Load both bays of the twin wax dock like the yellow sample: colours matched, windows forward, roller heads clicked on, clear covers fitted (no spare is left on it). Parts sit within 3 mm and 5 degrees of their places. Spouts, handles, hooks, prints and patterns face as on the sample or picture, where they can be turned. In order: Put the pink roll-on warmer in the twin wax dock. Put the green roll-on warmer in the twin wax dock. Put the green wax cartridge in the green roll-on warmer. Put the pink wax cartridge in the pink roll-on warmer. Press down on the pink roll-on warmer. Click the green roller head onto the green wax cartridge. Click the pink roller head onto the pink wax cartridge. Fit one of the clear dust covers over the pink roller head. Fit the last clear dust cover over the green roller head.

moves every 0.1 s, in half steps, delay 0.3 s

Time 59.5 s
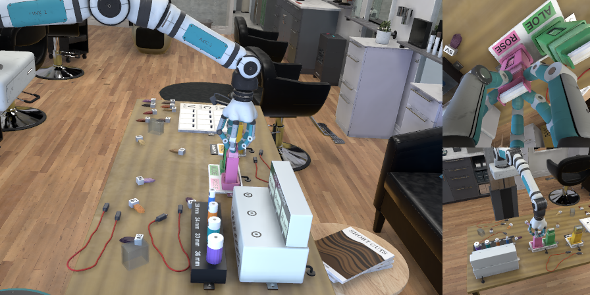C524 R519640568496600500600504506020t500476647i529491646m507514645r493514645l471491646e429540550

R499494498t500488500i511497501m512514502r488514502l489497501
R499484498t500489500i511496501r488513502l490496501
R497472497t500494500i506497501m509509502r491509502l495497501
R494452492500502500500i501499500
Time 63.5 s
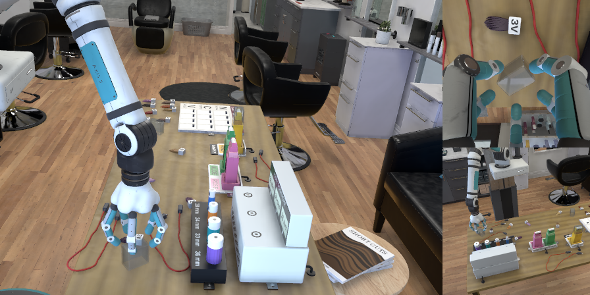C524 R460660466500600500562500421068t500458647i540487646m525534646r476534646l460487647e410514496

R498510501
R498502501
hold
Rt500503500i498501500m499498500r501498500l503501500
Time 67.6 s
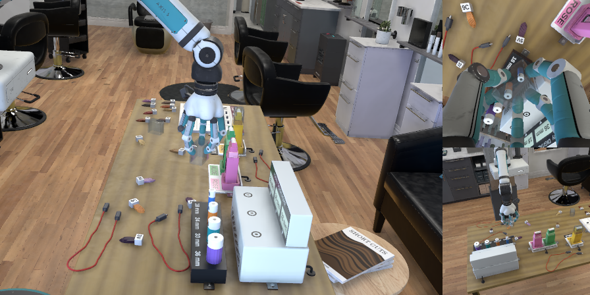C524 R497623529499600500596501471032t500474646i533489646m511520644r489520644l467489646e413503532

R550484589500482498500
R548486588502482500500
R547492584502480500500i477507490r496482494l523507490
R542502572500480498500
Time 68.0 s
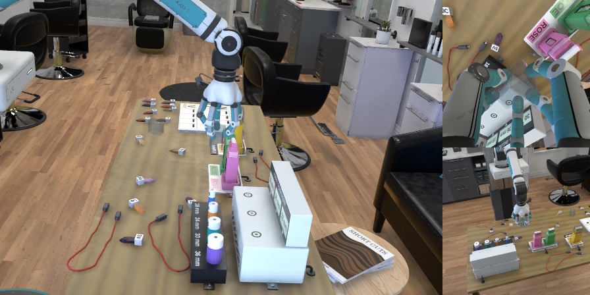C524 R508619550498600500599501486032t500474646i533489646m511520644r489520644l467489646e418511541

R530510555500482498500
R517516531502486500500
R507516512502490500500
R501508502
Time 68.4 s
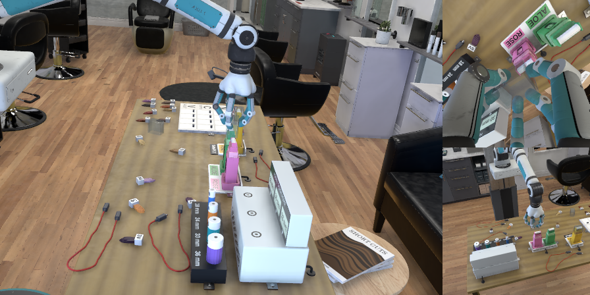C524 R518620566498600500600502501032t500474646i533489646m511520644r489520645l467489646e424523549

R499500498
R497498497500500498500
hold
hold
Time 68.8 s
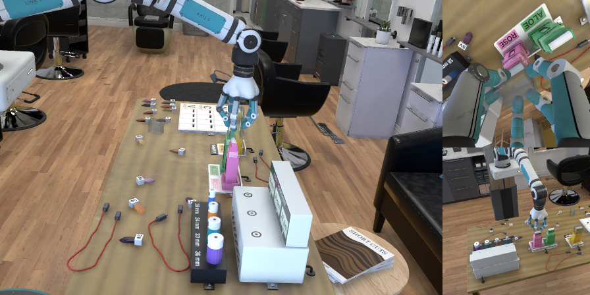C524 R519622568498600500600502505032t500474646i533489646m511520644r489520645l467489646e425527550

R499506496t500518490i476506489m505483494r495483494l523507489
R501514496
R499524496
R499530498
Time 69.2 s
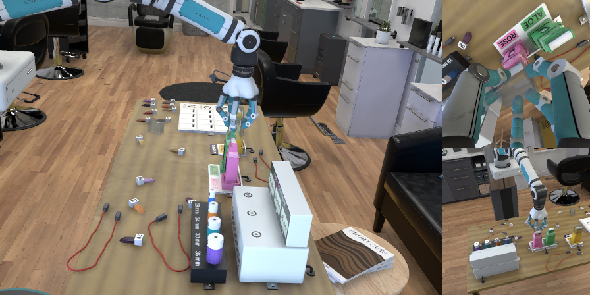C524 R519623568498600500600502505032t500474646i533488646m511520644r489520645l467489646e425527550

R497532497
R499528498500500498500
R499524498
R497522497
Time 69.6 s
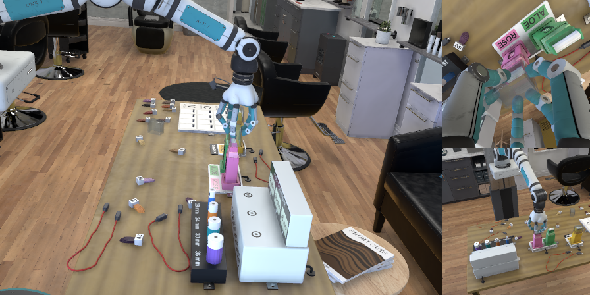C524 R519630568498600500600502505032t500474646i533488646m511520644r489520645l467489646e426530550

R497520497
R497520497
R499520498
R499518498m505484495l524506489
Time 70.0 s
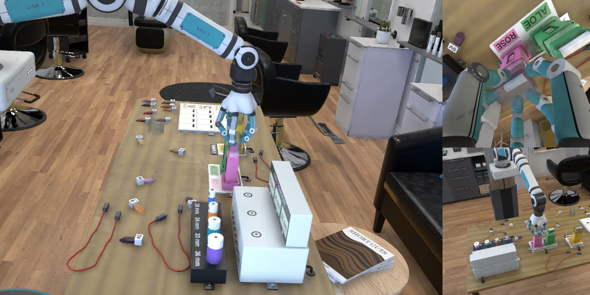C524 R519635568499600500600501505032t500474646i533488646m512520644r489520645l467489646e427533550

R499512498
hold
hold
R497506497
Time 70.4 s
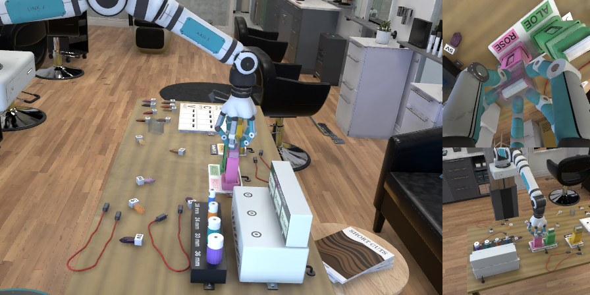C524 R519637568499600500600501505032t500474646i533488646m511520644r489520644l467489646e428535550

R497502497t500514494i482504493m500490497r500489497l518504493
R499500498t500505498i494502498m501496499r499496499l506501498
Rt500499500i500500501m501500500r499500500l500500501
R497498497i501500500m501500500r499500500l499500500
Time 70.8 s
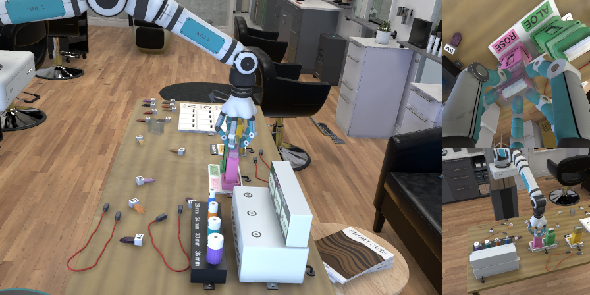C524 R519637568499600500600501505032t500474646i533488646m511520644r489520645l467489646e428535550

Rm501500500r499500500
R497496497t500500499m501501500r499501500
R497492497t500498500i502499500m503502500r497502500l498499500
R499482498t500491500i506498500m508508501r492508501l493498500
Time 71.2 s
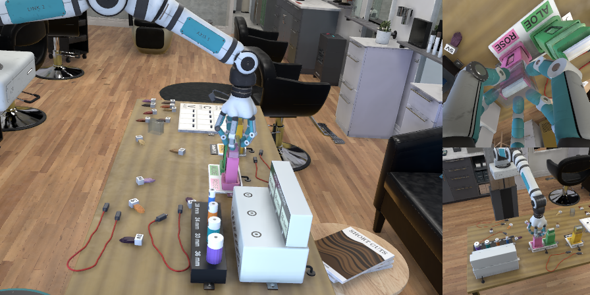C524 R519637568499600500600501505035t500472646i535488647m512521645r489521645l465489647e427534550

R498468500t500487500i511497500m511511501r488511501l489496500
R490452508500496500500t500489500i509498500m510510501r490510501l492497500
R480442522500490500500i504499500l496499500
R461454548500484500500m503503501r497503501l501500500
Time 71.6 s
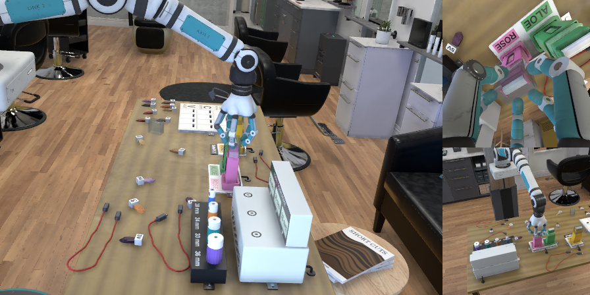C524 R519634568499600500600501505052t500464646i540486647m518527646r482527646l460487647e427532550

R443476570500478500500i498501500l502501500
R436494583500476500500i497501500l503501500
R435502585500476500500i497501500
R436508583500476500500i497501500l503501500
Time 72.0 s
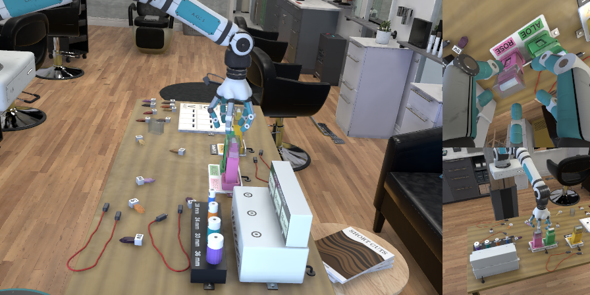C524 R512625578499600500599501517067t500458646i545485647m524534647r476534647l457486647e421521555

R436512581500476500500i497501500
R436514581502474500500
R436516581502474500500
R436516581500476500500
